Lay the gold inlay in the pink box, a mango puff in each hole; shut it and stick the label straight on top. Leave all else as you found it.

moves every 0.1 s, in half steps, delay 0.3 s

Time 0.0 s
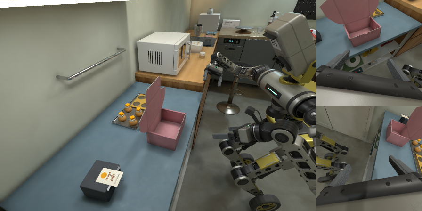C535 R594624489475559423409459498110e668630544 L568619366444559558581522555110e643633301

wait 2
R497500499
R493500497499502498500
R488498496498504497500e488502500
R483498496497506495500e483506499
R478500495497508495500e480506498
R474500493496508493500e477500500
R470498490495510492500e474500500
R468496490495512492500e471500499
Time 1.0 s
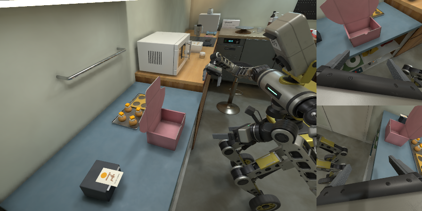C535 R591624488474558423408461502110e665630544 L568619366444559558581522555110e643633301

R465496489495512492500e469500500
R460496489494512490500e468496501
R457496487495514489500e465494501
R455496488497516488500e462492500
R453496489497518488500e464490499
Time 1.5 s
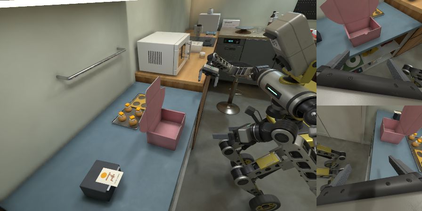C535 R584624486472557423406468512110e659630545 L568619366444559558581522555110e644633301

R451494490497520488500e464486499
R451492490497520488500e465480501
R451494493497522488500e468478501
R451492497500524488500e471474502
R452492502501524490500e469472500
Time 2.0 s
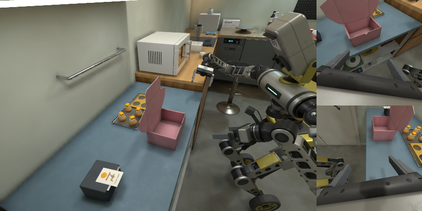C535 R572622483467558426406480527110e649627544 L568619366444559558581522555110e644633301

R451490505501524490500e472470501
R451490509499526491500e474468500
R455490514499528491500e482468502
R457490517500528493500e488468503
R459488521500528496500e487468501
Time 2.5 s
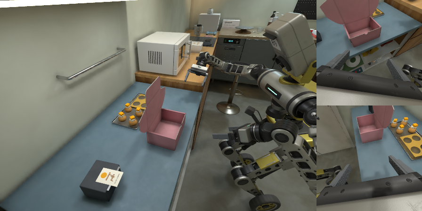C535 R558620482458562433412490546110e640620544 L568619366444559558581522555110e643633301

R461486524500526496500e492470503
R465486527500526496500e491470501
R467486527499526498500e497470502
R471486530500524500500e499474503
R474486530500522500500e502476503
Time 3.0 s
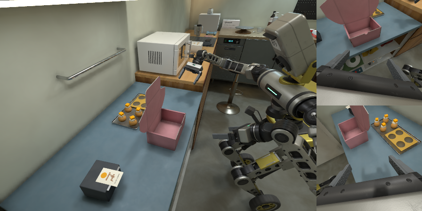C535 R547617487447564445426496567110e636611545 L568619366444559558581522555110e643633301

R477488528497520499500e498480501
R481488526497516499500e501482502
R485490521498514501500e501486502
R488492519500512500500e501488502
R491494515500510500500e501492502
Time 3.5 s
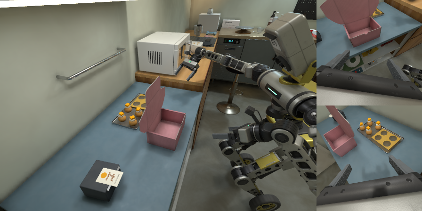C535 R539614495437565458443498582110e635604545 L568619366444559558581522555110e643633301

R493494511500508500500e501494502
hold
hold
hold
B501500501
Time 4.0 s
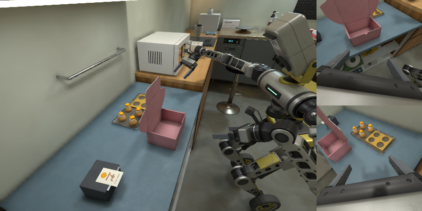C535 R536612499433564463451499587110e635602545 L568619366444559558581522555110e643633301

R500500500 B509500507
B523500518
R496504500500500500500 B538501530
R496504498 B550502539
R498500497 L499502498 B557502544
R498500497 B559502546
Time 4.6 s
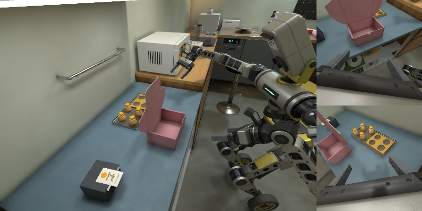C535 R528611494434564461448498585110e629601544 L565619362442559556579523558110e642633300

B556502544
B549502539
B538502531
B524501520
R502498503
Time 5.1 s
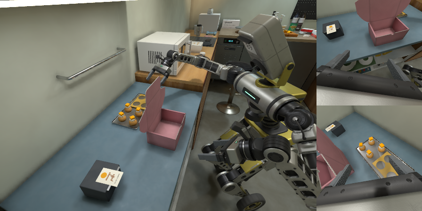C535 R484612463442564450434498575110e572602529 L544620340433559545568522570110e631633292

R503498505
hold
hold
L498500501
hold
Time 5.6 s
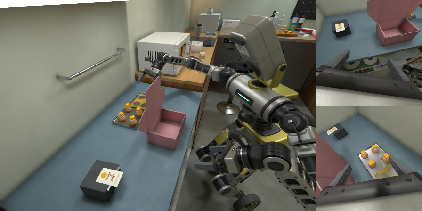C535 R477612457443564448431498573110e562602525 L541619335432559543565522573110e630633290

L500500500
hold
hold
R493504500497506495491
R483508499494512490471
R473514498492518486500
